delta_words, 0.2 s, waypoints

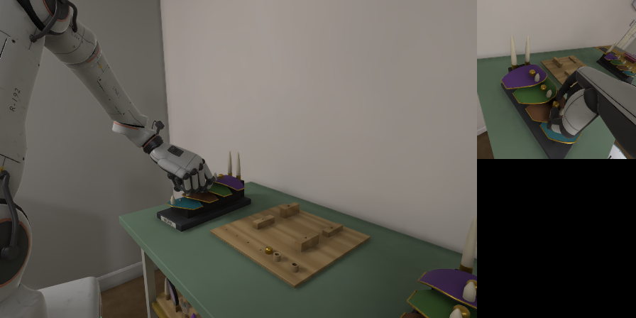R -145 304 854, 13 95 27, 95 -5 -29, 12, tips 25 43 155, 25 90 157, 9 63 97, -14 57 86, -31 56 79. Camera 379, 0 22 98, 100 1 0

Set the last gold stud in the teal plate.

R right 3 up 28 near 4 tipaway 0 close 1t500499500i500501500m500499508r500500507l501500503
